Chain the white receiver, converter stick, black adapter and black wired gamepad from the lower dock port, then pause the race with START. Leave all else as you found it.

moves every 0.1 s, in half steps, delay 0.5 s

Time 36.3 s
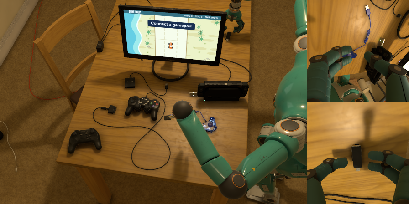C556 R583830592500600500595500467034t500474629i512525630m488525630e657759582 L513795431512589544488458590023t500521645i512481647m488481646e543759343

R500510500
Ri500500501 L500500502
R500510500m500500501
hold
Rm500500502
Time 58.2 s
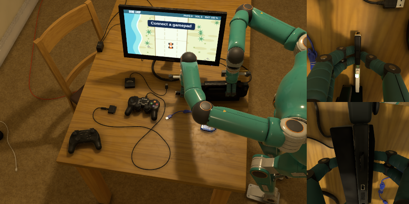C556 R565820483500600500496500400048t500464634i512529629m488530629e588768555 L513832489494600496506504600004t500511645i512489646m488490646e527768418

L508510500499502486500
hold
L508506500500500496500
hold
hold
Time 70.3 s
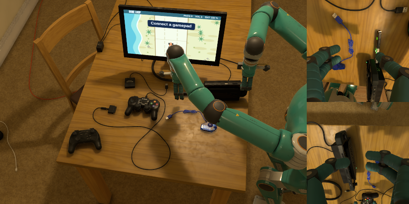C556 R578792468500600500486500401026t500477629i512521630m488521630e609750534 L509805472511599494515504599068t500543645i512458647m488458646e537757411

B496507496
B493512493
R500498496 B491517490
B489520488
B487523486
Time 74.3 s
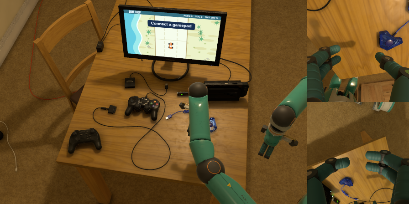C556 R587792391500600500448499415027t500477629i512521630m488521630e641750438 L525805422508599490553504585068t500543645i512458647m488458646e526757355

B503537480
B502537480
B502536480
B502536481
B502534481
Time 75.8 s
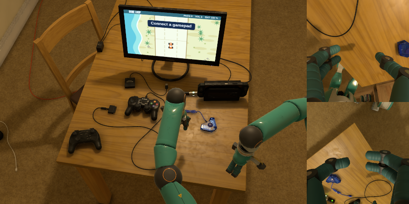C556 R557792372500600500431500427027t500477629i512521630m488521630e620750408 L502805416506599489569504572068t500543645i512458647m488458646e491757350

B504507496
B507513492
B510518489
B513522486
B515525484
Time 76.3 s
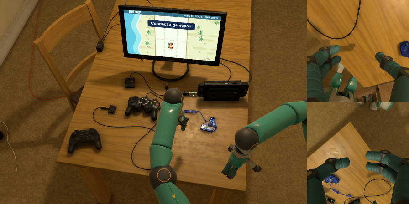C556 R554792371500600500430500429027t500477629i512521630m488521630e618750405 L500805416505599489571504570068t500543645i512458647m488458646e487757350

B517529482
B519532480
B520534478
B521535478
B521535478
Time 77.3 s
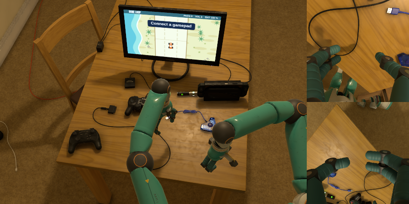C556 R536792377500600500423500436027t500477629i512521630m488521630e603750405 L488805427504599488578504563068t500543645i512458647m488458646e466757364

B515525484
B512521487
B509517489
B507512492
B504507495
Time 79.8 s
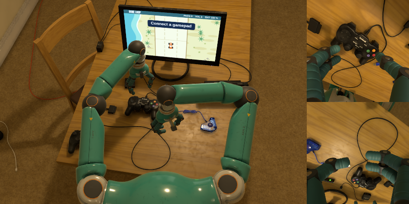C556 R492792416500600500407500464027t500477629i512521630m488521630e564750422 L461805479500599488594504535068t500543645i512458647m488458646e421757426

B511512491
B507508494
hold
hold
hold
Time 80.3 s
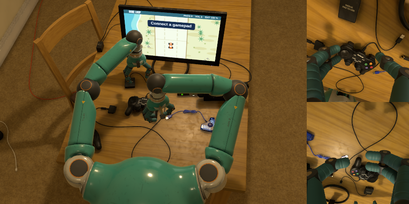C556 R482792430500600500404500472027t500477629i512521630m488521630e556750429 L457805495499599487596504527068t500543645i512458647m488458646e414757444

hold
hold
R501508516500502500500 L496504504502482502500
R506516534500504500500 L494508506502460504500
R508524548500506500500 L492512508504442506500
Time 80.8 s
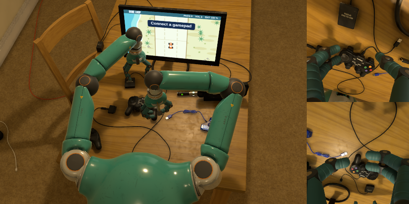C556 R481792434500600500404500474027t500477629i512521630m488521630e554750431 L457805499499599488597504525068t500543645i512458647m488458646e412757448

R509530558500508500500 L490514510506432508500
R509532562500508500500 L488514509506428508500
R509530562500508500500 L488516509504426506500
R509530562502508500500 L487516511504424506500
R509532562502508500500 L487514511506424506500
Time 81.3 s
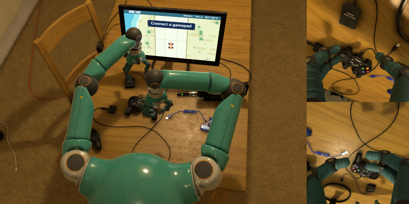C556 R482794437500600500403500475027t500477629i512521630m488521630e554752431 L456805499499599488592505539068t500543645i512458647m488458646e412758448

R509532562502508500500e492512504 L488514509506426506500
R509530564502508500500 L488514509504426504500
R511530565502508500500 L487514511504426504500
R511532563500508500500 L487516511506426504500
R509530562500508500500 L488516509506424504500
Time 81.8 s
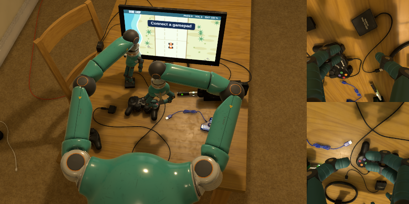C556 R484802454500600499402500483027t500477629i512521630m488521630e554758433 L453810502500600491545508589068t500543645i512458647m488458646e409759449

R509530562502508500500 L488514509504424504500
R509532562502508500500 L487514511504426504500
R509532562502508500500 L488514509504426502500
R509530562502508500500 L488514509504424502500
R509530562502508500500e464508510 L487514511504426502500
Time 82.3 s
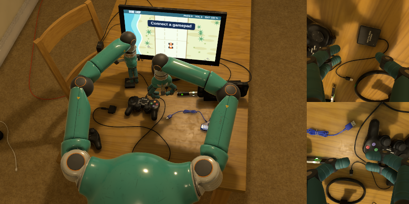C556 R487811471500600499400500490027t500477629i512521630m488521630e551763435 L450814505500600495476505597068t500543645i512458647m488458646e406760449

R509530564502508500500 L489514512504426502500
R509528562502508500500 L488514509506428500500
R508524550502508500500 L490512508504440500500
R504518534 L492510506502458500500e498496500
R503508518 L498504502502478500500
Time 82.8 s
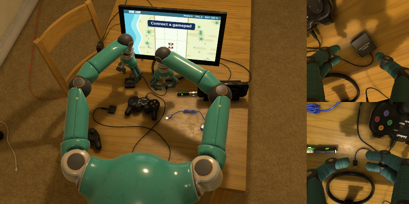C556 R490819489500600499400500498027t500477629i512521630m488521630e544768437 L446818508500600497418502557068t500543645i512458647m488458646e404761449

hold
L500498500
hold
R500504500 L500504500
R500518500 L500514500
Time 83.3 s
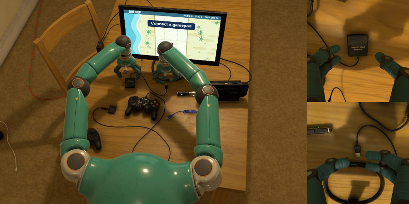C556 R492827503500600500400500505027t500477629i512521630m488521630e531771440 L443821510500600500400500502068t500543645i512458647m488458646e402762449

R498532500 L500524498
R498544500 L500534498
R500548500 L498538498
R500538500 L500534498
R500526500 L500526500
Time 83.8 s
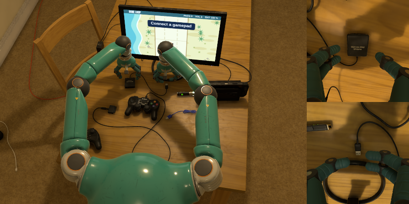C556 R492827504500600500400500505027t500477629i512521630m488521630e531771440 L443822510500600500400500499068t500543645i512458647m488458646e402762449

R500516500 L500520500
R500510500 L500514500
R500510500
Ri500501501
Rm500501501
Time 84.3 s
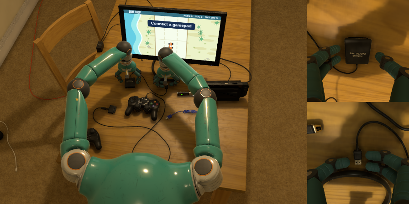C556 R492838504500600500400500505027t500477629i512521630m488521630e531777440 L443830510500600500400500499068t500543645i512458647m488458646e401766449

hold
Rt500500501
R500506500
R500502500t500504501i500497501m500497501 Lt500496500i500504500m500504500
R500500500t500505501i500496501m500496501 Lt500495500i500505500m500505500
Ri500495500m500495500 Lt500495500i500505500m500505500
Rt500503500i500495500m500495500 Lt500495500i500505500m500505500
Rt500503500i500495500m500495500 Lt500495500i500505500m500505500
Rt500503500i500495500m500495500 Lt500495500i500505500m500505500
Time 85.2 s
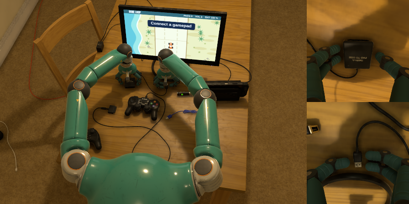C556 R492839504500600501400500505026t500477629i512521630m488521630e531778440 L443833510500600500400500499068t500543645i512458647m488458646e401767449

Rt500503500i500495500m500495500 Lt500495500i500505500m500505500
Rt500499500i500500499m500495500 Lt500499500i500501500m500501500
Rt500500499i500499499m500499499 Lt500496499i500503499m500503499
Rt500503498i500497498m500499498 Lt500494499i500504499m500504499
Ri500497499 Li500505499
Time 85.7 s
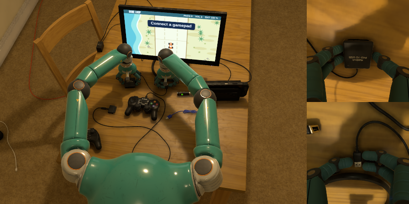C556 R492839504500600500400500505014t500483630i512515631m488515631e531778440 L443833510500600500400500499054t500536645i512465647m488465647e401767449

Ri500497499m500498499
hold
Rt500503499
hold
hold
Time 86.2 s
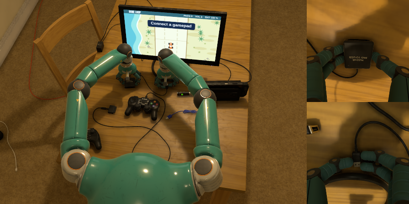C556 R492839504500600500400500505011t500483629i512513630m488511630e531778440 L443833510500600500400500499051t500535645i512467647m488467646e401767449

R500496500 L500496500
R500490500 L500490500
R500486500 L500486500
R500484500e500484500 L500484500
R500478500 L500478500
R500474500 L500474500
R500484498 L500484500
hold
L500500500
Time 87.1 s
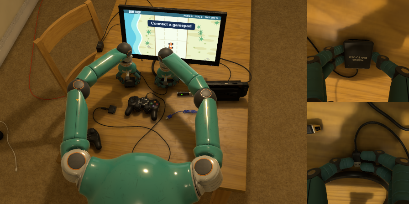C556 R492837504500600500400500505011t500484629i512512631m488511630e531777440 L443831510500600500400500499050t500534645i512467647m488467646e401766449

hold
R500496500 L498500500500502500500
R500480500 L494500498500516500500
R498460500498502500500 L488500497500534500500
R488442491494516506500 L482498495500552500500
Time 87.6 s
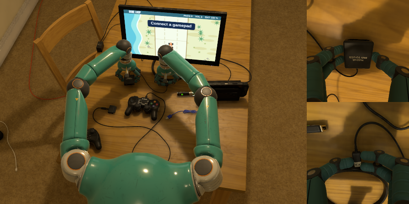C556 R492833504500600500400500505011t500484629i512512631m488511630e531774440 L443827510500600500400500499050t500534645i512467647m488467646e401764449

R479436483489534514500 L480498495498562500500
R469444475483554523500 L480496495498566500500
R459460466475568529500 L484496495500568500500
R454468462467572527500e516500497 L486496495500568500500
R452468462461572524500 L488494495500568500500
R454466462457572522500 L490494494500568500500
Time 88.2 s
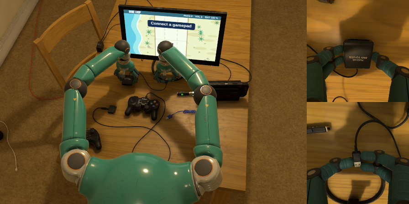C556 R491825503498600498400498510011t500484629i512512631m488511630e530770440 L441827509500600501403500523050t500534645i512467647m488467646e398764449

R454468462451568520500 L492494492500568500500
R454468464447566518500 L490496490500568500500
R454470462441562515500 L489498487500568500500
R452470462437558511500e510514498 L491502484500568500500
R452470464434554509500 L491504480500568500500
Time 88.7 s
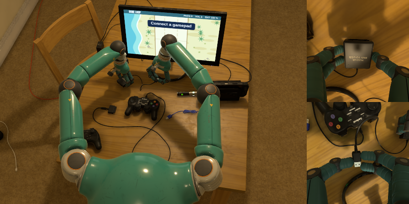C556 R480813495473595485422487561011t500484629i512512631m488512630e534769439 L437826508500600501431500572050t500534645i512467647m488467646e392764448

R454468464430550507500 L489508475500568500500
R456470462430544505500 L487510473500566500500
R461476470440534501500 L489508477500554500500
R473484479456522500500 L491506482500538500500
R487492487476512501500 L494504490500520500500
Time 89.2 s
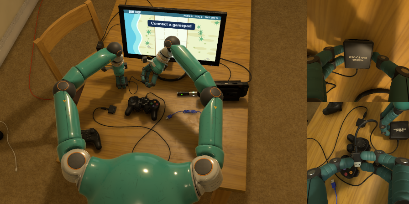C556 R465803483442574467479525594010t500484629i512512631m488512630e537773439 L434825505501600502496498600050t500534645i512467647m488467646e387764446

hold
L500500500
hold
L500502500
L500512500
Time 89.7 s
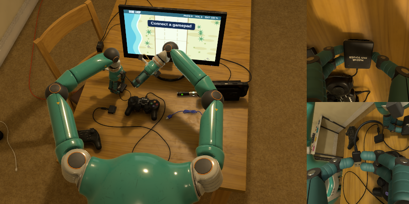C556 R454796474425550456509573568010t500484629i512512631m488512630e538779439 L431827498502600502548497588050t500534645i512467647m488467646e379765444

L500522500
L500524500
L500524500
L500520500
L500514500
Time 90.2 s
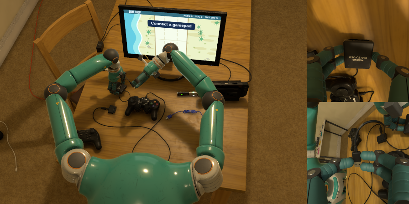C556 R453795473424548456510575565010t500484629i512512631m488512630e539780438 L431828498502600502550497586050t500534645i512467647m488467646e378765444

hold
hold
hold
L500504500t500497500i500502500m500502500
L500500500t500501500i500501500m500501500
